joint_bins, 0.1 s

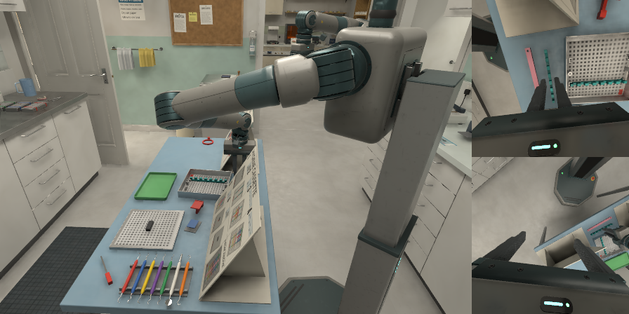R joints 103 59 -86 131 -75 97 -107, 441 -281 405, 0 0 -100, 0 100 0, 128. L joints 73 31 -109 116 -117 72 -138, 456 113 56, 0 0 -100, 77 64 0, 22. Torso joints 923. Base. Camera -211 884 682, 59 -66 -46, -74 -67 1

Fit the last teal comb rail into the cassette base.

128 128 128 128 128 128 128 255 128 128 128 127 128 128 128 44 128 128 128 128
